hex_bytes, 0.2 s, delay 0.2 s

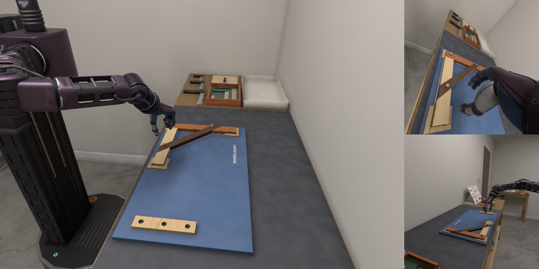R -123 408 699, 2 100 3, 60 -3 80, 41, tips 13 13 105, 20 66 105, 6 66 105, -8 34 55, -18 33 50. Base. Camera 1406, 1 52 85, 100 -1 0

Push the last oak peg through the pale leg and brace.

76E76F7B5810804801626800800800800800800800800800800800800800800800800800800
